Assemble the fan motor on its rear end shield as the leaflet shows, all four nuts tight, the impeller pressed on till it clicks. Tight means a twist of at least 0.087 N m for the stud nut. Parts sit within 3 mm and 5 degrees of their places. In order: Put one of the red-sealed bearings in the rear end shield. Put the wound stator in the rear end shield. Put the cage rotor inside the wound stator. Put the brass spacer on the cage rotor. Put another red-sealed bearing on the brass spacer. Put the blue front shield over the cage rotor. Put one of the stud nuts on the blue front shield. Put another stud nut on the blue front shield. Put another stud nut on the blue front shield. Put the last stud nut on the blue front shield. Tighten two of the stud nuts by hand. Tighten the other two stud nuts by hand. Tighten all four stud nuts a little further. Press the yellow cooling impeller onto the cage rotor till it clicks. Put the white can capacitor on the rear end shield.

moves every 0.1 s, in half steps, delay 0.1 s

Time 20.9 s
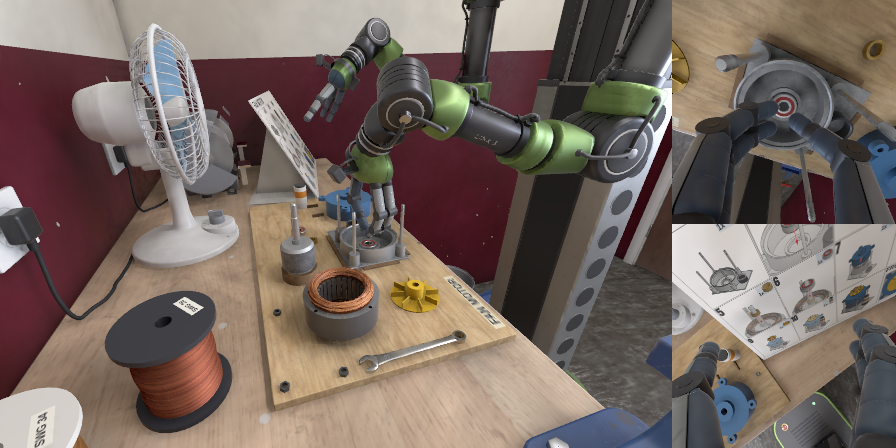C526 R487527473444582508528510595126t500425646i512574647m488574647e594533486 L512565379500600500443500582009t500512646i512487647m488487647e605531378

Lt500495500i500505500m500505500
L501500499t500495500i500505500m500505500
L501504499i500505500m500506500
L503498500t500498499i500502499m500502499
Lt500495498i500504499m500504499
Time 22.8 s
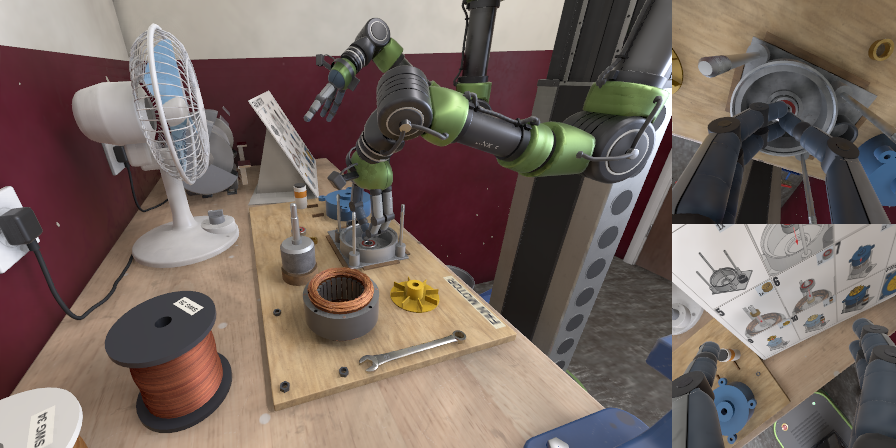C526 R487527473444582508528510595126t500425646i512574647m488574647e594533486 L512568379500600500443500582000t500504645i512495646m488495647e605531378

L501510499
L503510500
L503512500
L503510500
L503498500
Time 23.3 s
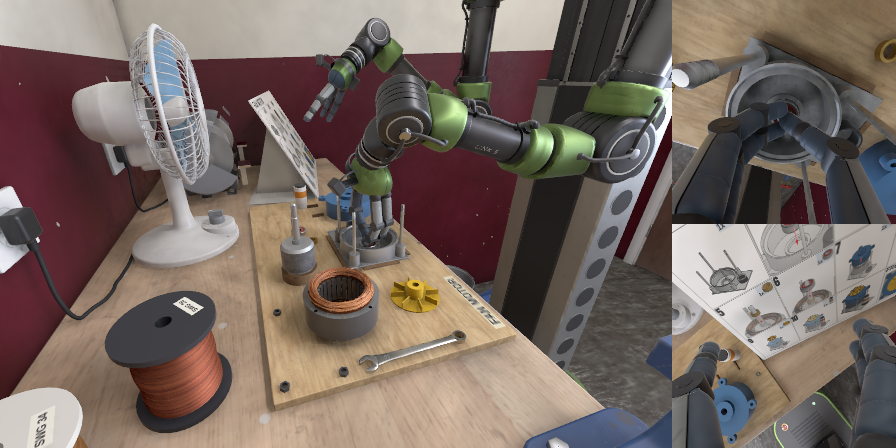C526 R487527473444582508528510595126t500425646i512574647m488574647e594533486 L512570379500600500443500582000t500504645i512495646m488495646e606531378

hold
hold
hold
hold
hold
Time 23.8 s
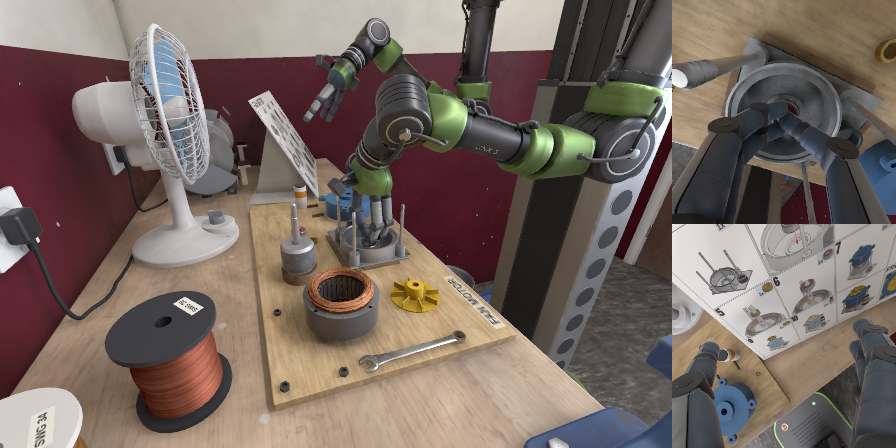C526 R487527473444582508528510595126t500425646i512574647m488574647e594533486 L512570379500600500443500582000t500504645i512495646m488495646e606531378

hold
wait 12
L503476500
L503450500
L501416501498502504500
L501394499497506506500
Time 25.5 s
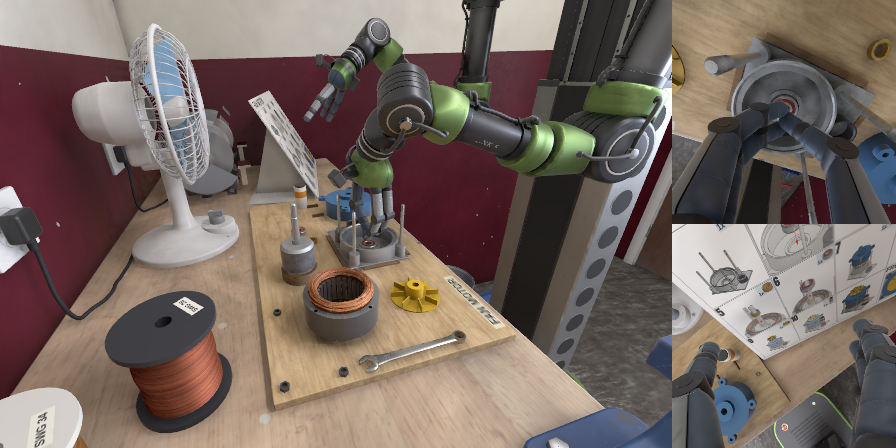C526 R487527473444582508528510595126t500425646i512574647m488574647e594533486 L512565379500600500443500582000t500504645i512495646m488495646e605531378

L499378490495510510500
L495380472493512513500t500498499i500501499m500502499
L488418437491514517500t500513503i500487503m500487503
L479466405491518520500t500542505i500459505m500459505
L472510383490518521500t500560501i500447502m500444501
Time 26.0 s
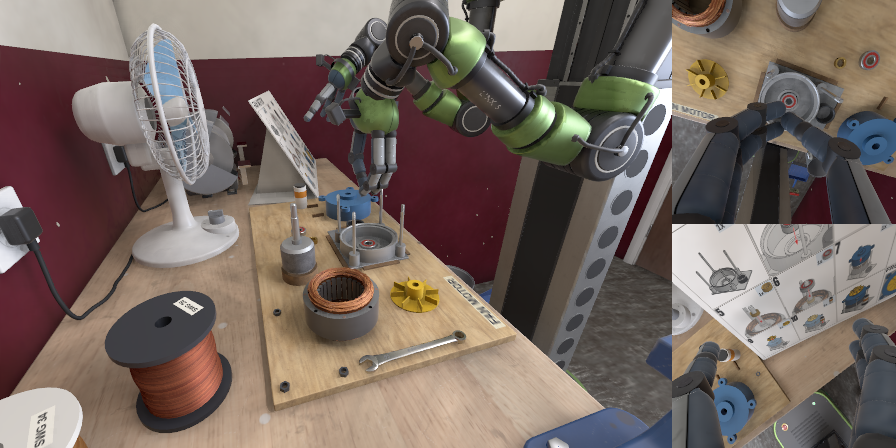C526 R487527473443582508528510595126t500425646i512574647m488574647e594533486 L510543373490599495450499587002t500509646i512490648m488490648e599530376

L469534375490518521500t500552497i500450497m500450497
L469544375491518520500
L471544379490516518500
L473540390491514517500
L477536406491512514500
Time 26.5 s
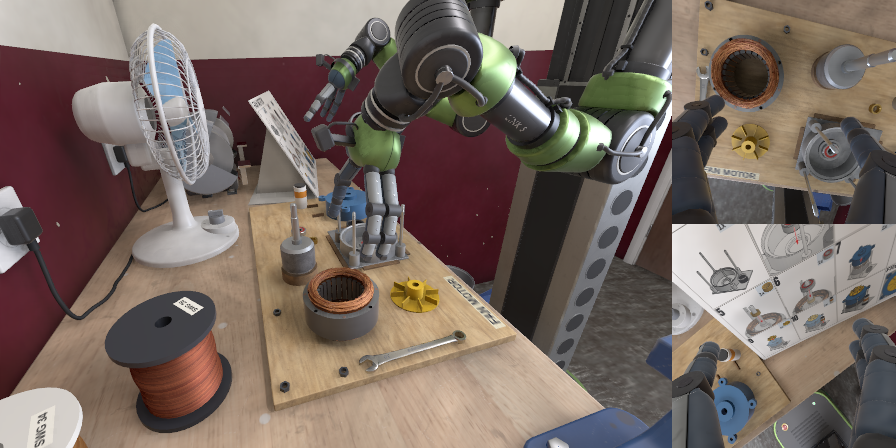C526 R487527473443582508528510595126t500425646i512574647m488574647e594533486 L503550346475596491462499593116t500568646i512434647m488434647e597528369

L484528427493510513500
L489520447
L495510472497504506500
hold
hold
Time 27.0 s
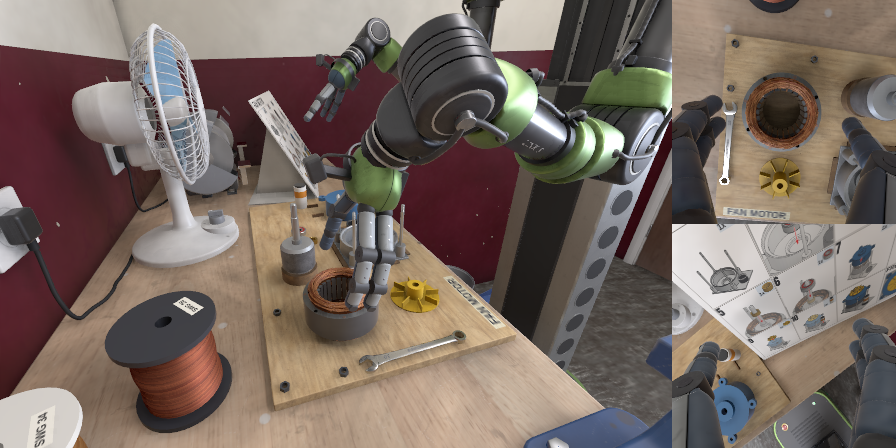C526 R487527473443582508528510595126t500425646i512574647m488574647e594533486 L500556333468594490468500595118t500568645i512433646m488434647e595527364

hold
L500516500
L500532500
L501544499
L501546499
L501542499
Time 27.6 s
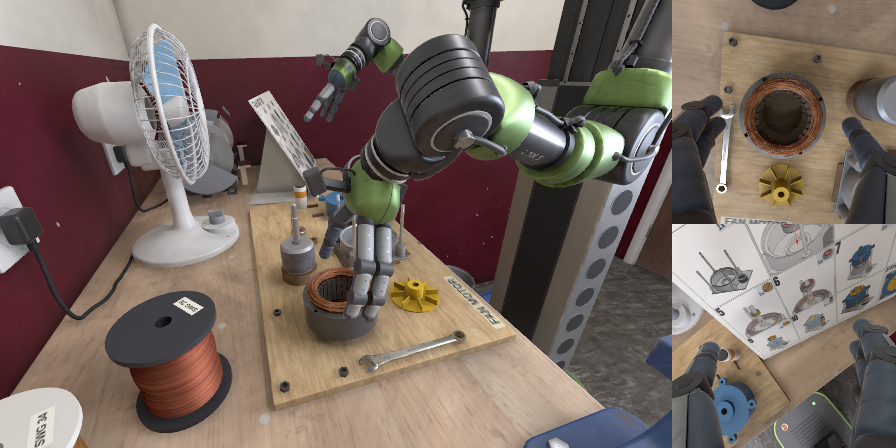C526 R487527473444582508528510595126t500425646i512574647m488574647e594533486 L499560333468594489468500595118t500568645i512433646m488434647e596527364

L503534500
L501520501
hold
L501502501
hold
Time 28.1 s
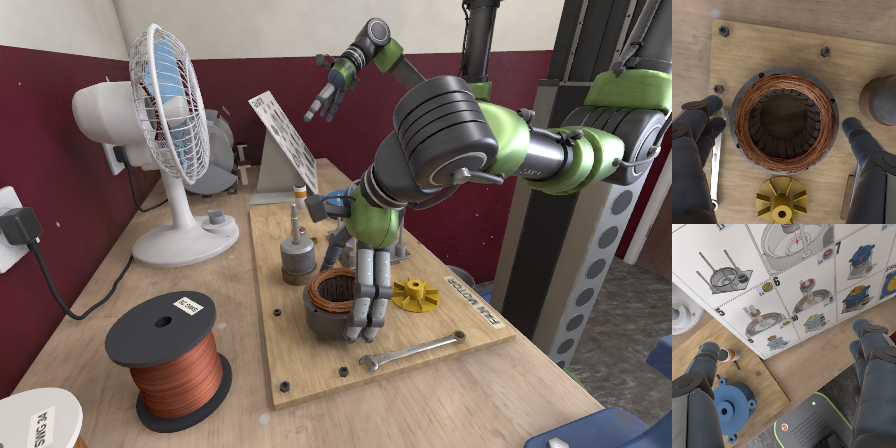C526 R487527473443582508528510595126t500425646i512574647m488574647e594533486 L499567332468594489468500595118t500568645i512433646m488434647e597528365

Lt500494500i500505500m500505500
hold
Li500505500m500505500
Lt500495500i500505500m500505500
Lt500495500i500505500m500505500
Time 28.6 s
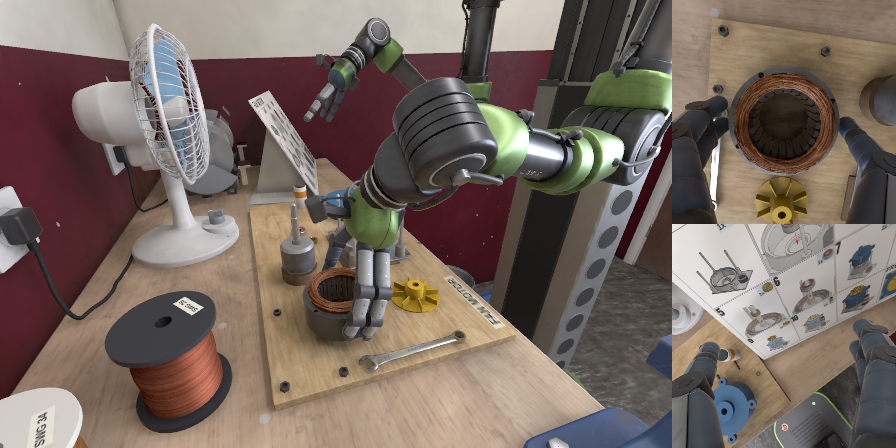C526 R487527473444582508528510595126t500425646i512574647m488574647e594533486 L499567332468594489468500595106t500562645i512439647m488439647e597528365

Lt500495500i500505500m500505500
Lt500495500i500505500m500505500
Lt500499500i500505500m500505500
Li500505500m500501500
L503498500t500499500i500501500
Lt500478500i500515501m500515501
Lt500457495i500530499m500531499
Lt500443486i500543494m500544494
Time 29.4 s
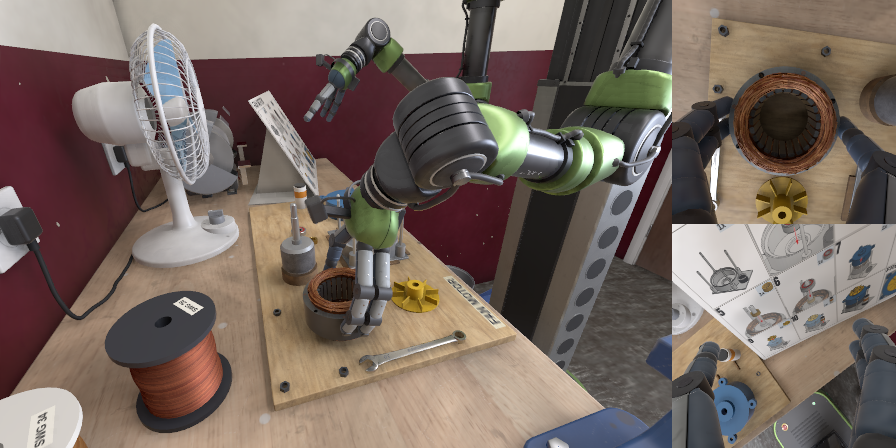C526 R487527473443582508528510595126t500425646i512574647m488574647e594533486 L499567332468594489468500595094t500557645i512446646m488445647e597528365

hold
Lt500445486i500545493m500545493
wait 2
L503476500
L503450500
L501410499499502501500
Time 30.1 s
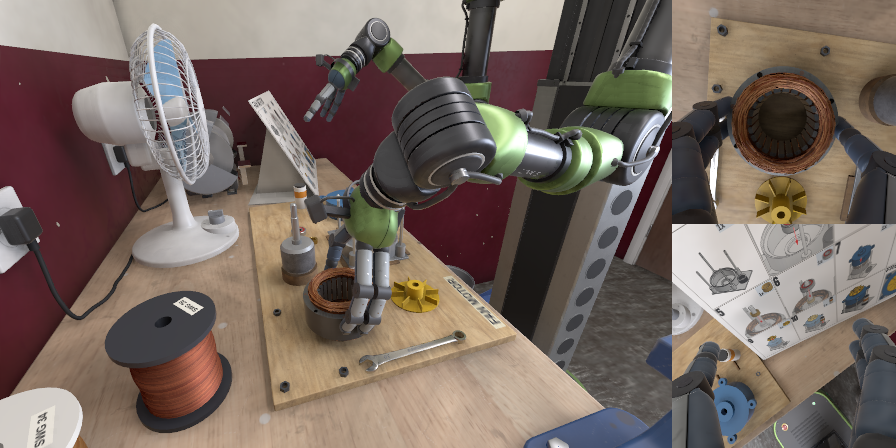C526 R487527473444582508528510595126t500425646i512574647m488574647e594533486 L499567333468594489468500595091t500554645i512447646m488446647e597528365

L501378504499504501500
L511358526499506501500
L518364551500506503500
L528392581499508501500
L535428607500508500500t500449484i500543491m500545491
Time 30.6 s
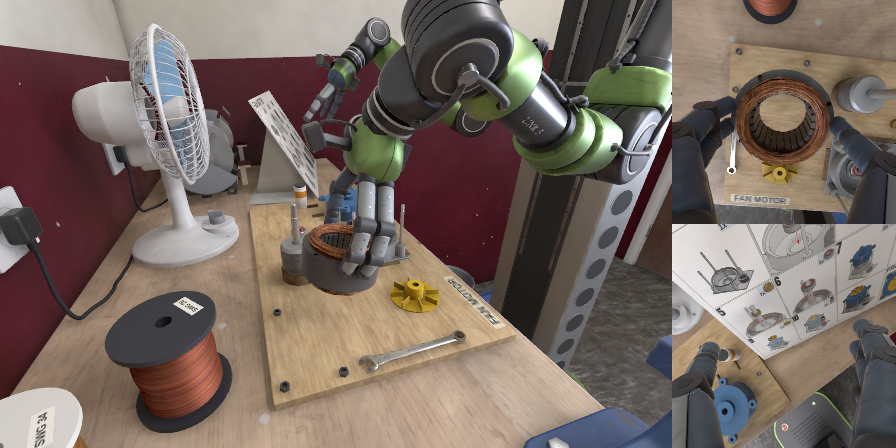C526 R487527473443582508528510595126t500425646i512574647m488574647e594533486 L500544336467594490471500596083t500549645i512450647m488448647e593526364

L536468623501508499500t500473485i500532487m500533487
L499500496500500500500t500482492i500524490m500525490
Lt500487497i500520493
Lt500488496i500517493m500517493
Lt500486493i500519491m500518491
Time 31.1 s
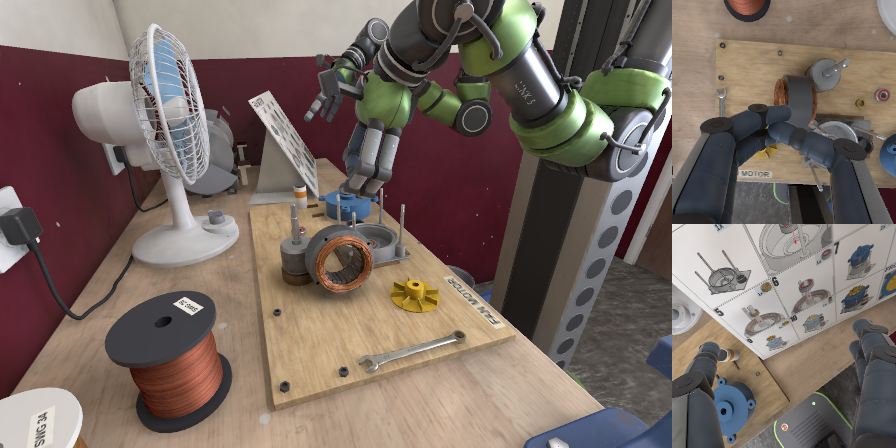C526 R487527474443582508528510595126t500425646i512574647m488574647e594533486 L503536346466594489473501596000t500495631i512498639m488498639e594527367

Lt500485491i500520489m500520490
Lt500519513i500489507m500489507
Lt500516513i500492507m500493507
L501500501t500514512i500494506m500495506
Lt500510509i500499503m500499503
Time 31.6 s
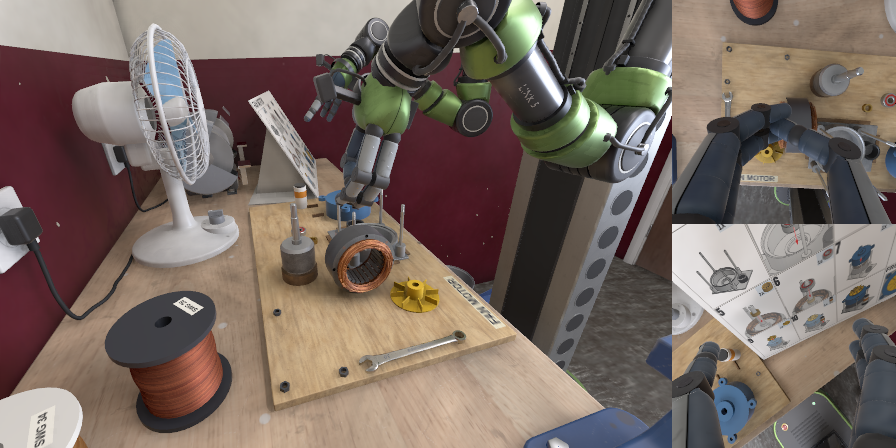C526 R487527473443582508528510595126t500425646i512574647m488574647e594533486 L503537344466594490473501596000t500497637i512497644m488497644e594527366

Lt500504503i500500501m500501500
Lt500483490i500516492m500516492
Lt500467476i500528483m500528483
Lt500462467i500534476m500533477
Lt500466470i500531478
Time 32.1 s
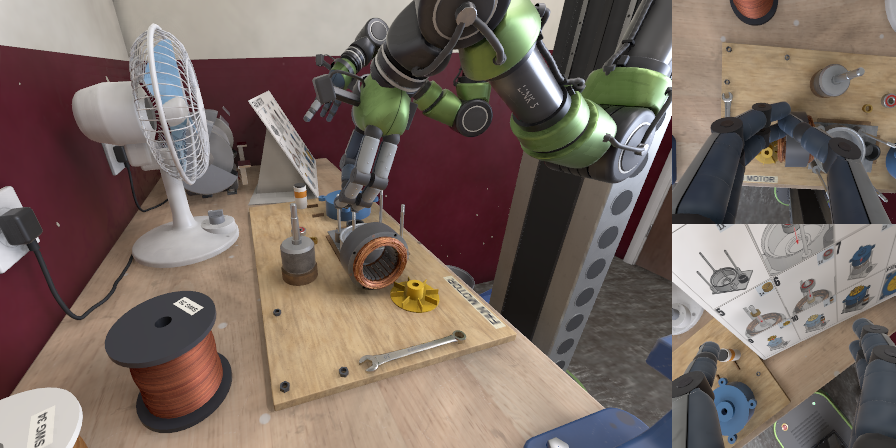C526 R487527473444582508528510595126t500425646i512574647m488574647e594533486 L502537344466594490473501596000t500501642i512499645m488499645e594527366

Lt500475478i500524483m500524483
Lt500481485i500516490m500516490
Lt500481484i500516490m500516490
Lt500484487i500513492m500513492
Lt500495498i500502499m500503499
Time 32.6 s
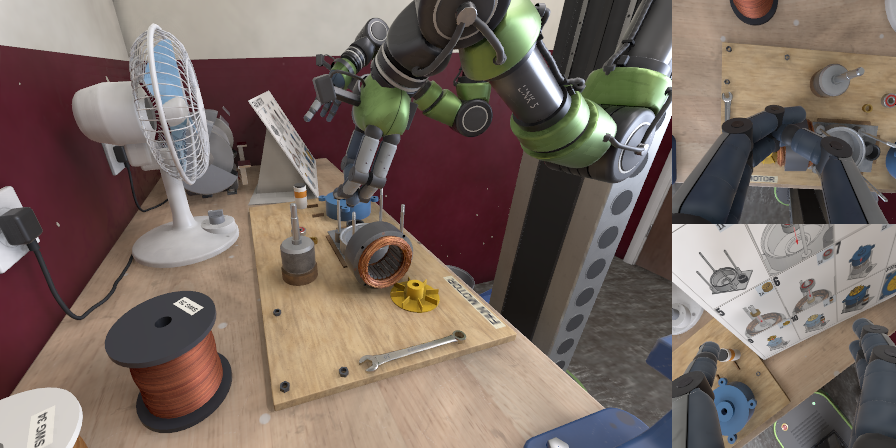C526 R487527473444582508528510595126t500425646i512574647m488574647e594533486 L502537344466594490473501596000t500490636i512511639m488510639e594527366

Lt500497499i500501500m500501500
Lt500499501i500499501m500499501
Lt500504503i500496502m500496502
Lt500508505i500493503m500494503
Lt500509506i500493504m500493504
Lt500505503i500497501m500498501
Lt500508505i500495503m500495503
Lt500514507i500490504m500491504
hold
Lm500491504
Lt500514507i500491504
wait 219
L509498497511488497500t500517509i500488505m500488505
